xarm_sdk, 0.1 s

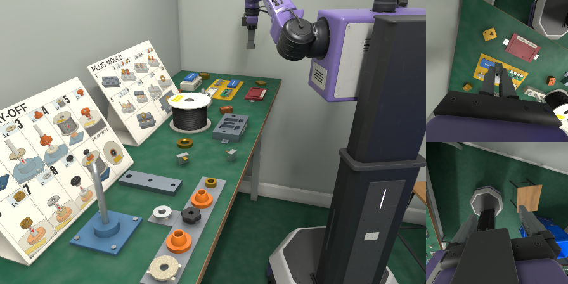R 360 -224 292, 0 0 -100, 0 -100 0, 94. L 641 256 217, 0 0 -100, -99 17 0, 15. Base. Camera -922 602 553, 87 -9 -48, -11 -99 -1
right.set_servo_cartesian([360.0, -224.0, 292.0, -179.9, -0.1, 0.1])
right.set_gripper_position(850)
left.set_servo_cartesian([641.0, 255.7, 216.6, -179.9, -0.2, -99.7])
left.set_gripper_position(138)
base.move(0.0, 0.0, 0.0)

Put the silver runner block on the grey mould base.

right.set_servo_cartesian([361.1, -223.2, 291.8, -179.9, -0.1, 0.1])
left.set_servo_cartesian([641.2, 256.6, 216.5, -179.9, -0.3, -99.7])
left.set_gripper_position(0)
base.move(9.2, 0.4, 5.3)
